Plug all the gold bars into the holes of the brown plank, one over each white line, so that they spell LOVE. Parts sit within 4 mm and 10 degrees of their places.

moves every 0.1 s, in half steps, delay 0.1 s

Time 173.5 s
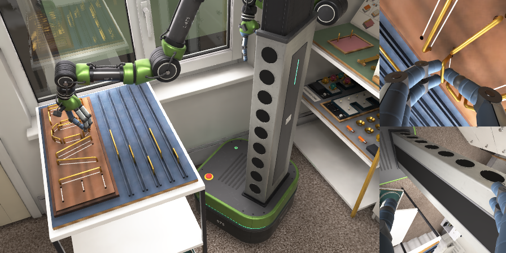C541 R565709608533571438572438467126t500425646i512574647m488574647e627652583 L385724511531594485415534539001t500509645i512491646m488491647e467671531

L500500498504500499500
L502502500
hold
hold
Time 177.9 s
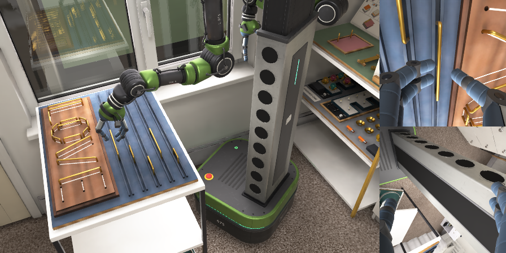C541 R565709608533571438572438467126t500425646i512574647m488574647e627652583 L415722492481598494407481468022t500520645i512481646m488481647e514679545

hold
hold
L502500500
hold
L500506502t500495500i500504500m500505500
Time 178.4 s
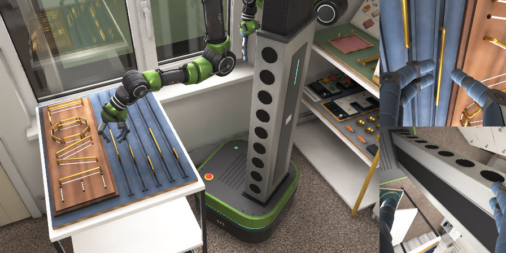C541 R565709608533571438572438467126t500425646i512574647m488574647e627652583 L416723491481598493408480466022t500520645i512481646m488481647e516679546

L498518504
L497526506500500502500t500495500i500504500m500505500
L498526504t500495500i500505500m500505500
L500520504t500495500i500505500m500505500
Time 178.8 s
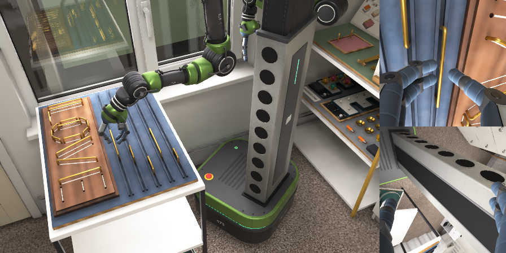C541 R565709608533571438572438467126t500425646i512574647m488574647e627652583 L416725492481598493408480466014t500516645i512484646m488485647e516679546

Lt500495500m500505500
Lt500495500i500505500m500506500
Lt500495500i500505500m500506500
Lt500501500i500505500m500501500
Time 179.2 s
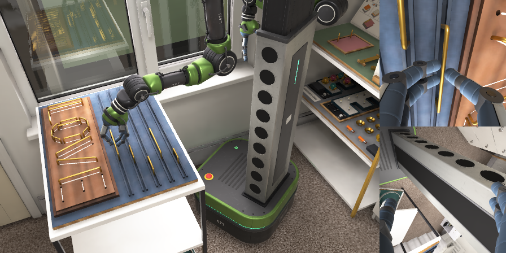C541 R565709608533571438572438467126t500425646i512574647m488574647e627652583 L416727492480598493408479466005t500511646i512489646m488490647e517679546

Lt500497499i500501500m500503499
L500494500t500493497i500503498m500506497
L500480500t500488495i500505497m500508496
L500462500t500488494i500507496m500509496
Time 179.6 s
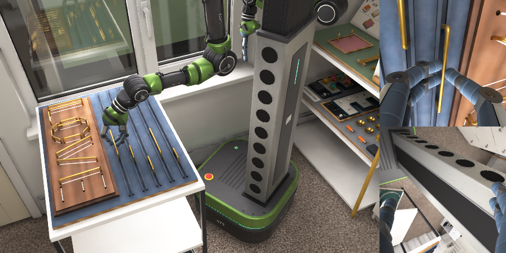C541 R565709608533571438572438467126t500425646i512574647m488574647e627652583 L416727492480598493408479466002t500511646i512491647m488491647e517679546

L500442500i500508497m500510496
L492436499500508500500t500489495
L480440496500520500500t500490496
L459456491500540498500i500509496
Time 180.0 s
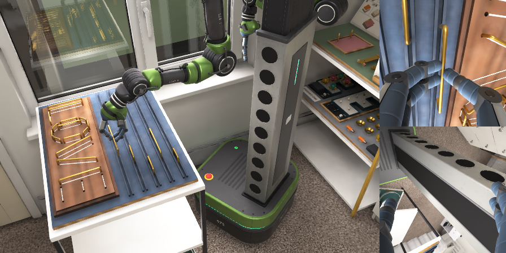C541 R565709608533571438572438467126t500425646i512574647m488574647e627652583 L415720492480598493408479466001t500509645i512490647m488491647e516679546

L432474483500564498500
L410490479500586500500
L392496474500602500500
L387496472500608502500
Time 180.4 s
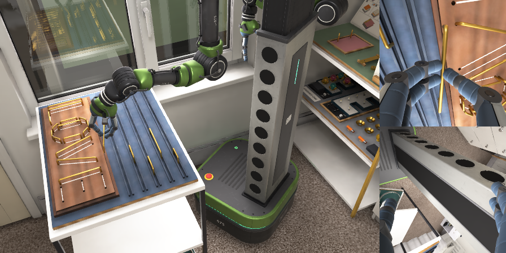C541 R565709608533571438572438467126t500425646i512574647m488574647e627652583 L407715490480598499402480495001t500509645i512491646m488491647e505680539

L383496471500612502500
L390496474502606502500
L402494478502594502500
L426494483502572502500
